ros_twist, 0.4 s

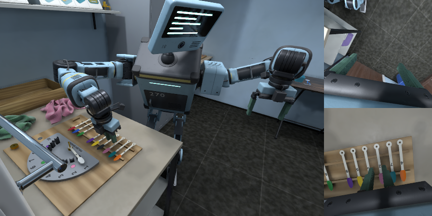R 495 -176 58, -20 7 -98, 33 94 0, 22. L 391 436 231, 0 0 -100, 0 100 0, 110. Base. Camera 1006 107 548, -86 -12 -50, -17 98 7

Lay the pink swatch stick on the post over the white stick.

right_twist: {linear: {x: -0.005, y: 0.007, z: -0.023}, angular: {x: -0.01, y: 0.00, z: -0.07}}
right_gripper: {position: 0.022}
left_twist: {linear: {x: 0.000, y: 0.000, z: 0.000}, angular: {x: 0.00, y: 0.00, z: 0.00}}
left_gripper: {position: 0.110}
cmd_vel: {linear: {x: 0.000, y: 0.000}, angular: {z: 0.000}}
